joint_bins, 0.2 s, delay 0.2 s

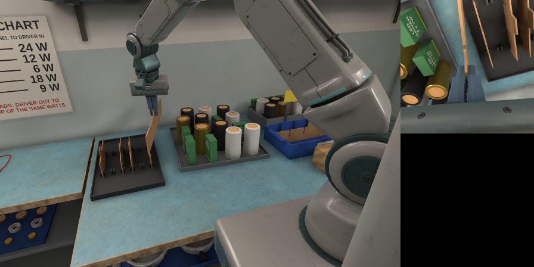R joints -36 37 -8 85 -4 50 47, 600 280 194, 20 -5 -98, 25 97 0, 2. Torso joints 509. Base. Camera -161 332 486, 86 -24 -45, -28 -96 -3

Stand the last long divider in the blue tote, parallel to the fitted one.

136 118 121 145 130 124 133 0 128 128 128 128
